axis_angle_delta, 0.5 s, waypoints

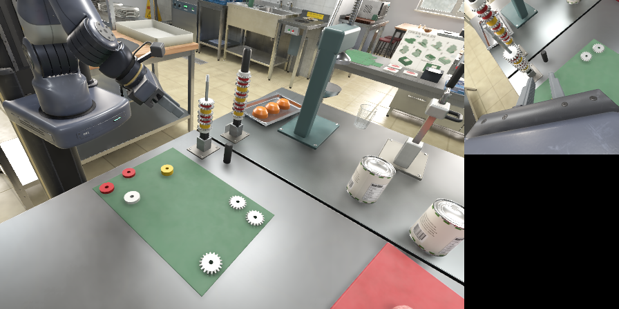R 483 35 198, 43 56 -71, 79 -61 0, 30. Base. Camera 859 -420 512, -32 73 -61, 87 48 11

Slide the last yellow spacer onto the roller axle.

position: -1.0 -3.5 -14.9; rotation: 0.81 -0.59 0.03 0.1; gripper: 4.3
base: 0.0 0.0 0.0
